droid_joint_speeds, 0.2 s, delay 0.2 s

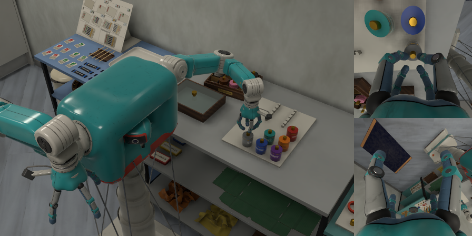R joints 9 146 3 85 -34 102 92, 309 -459 1306, 0 0 -100, 0 100 0, 126, tips 0 -73 123, 72 0 123, 0 72 123, -72 0 123. L joints 8 70 -6 125 -105 102 -11, 322 420 907, 0 0 -100, 65 -76 0, 28, tips 0 20 123, 21 0 123, 0 -21 123, -20 0 123. Torso joints 454. Base. Camera 916 -810 2109, -48 59 -65, 80 60 -3

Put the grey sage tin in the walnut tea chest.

[0.00, 0.01, 0.00, -0.01, 0.00, 0.01, 0.00, 0.00, 0.000, 0.000, 0.000, 0.000, 0.000, 0.000, 0.000, 0.000, 0.000, 0.000, 0.000, 0.000, -0.02, 0.12, -0.24, -0.04, -0.04, -0.29, 0.01, 0.78, 0.000, 0.000, 0.000, 0.000, 0.000, 0.000, 0.000, 0.000, 0.000, 0.000, 0.000, 0.000, -0.004, 0.000, 0.000, 0.00]
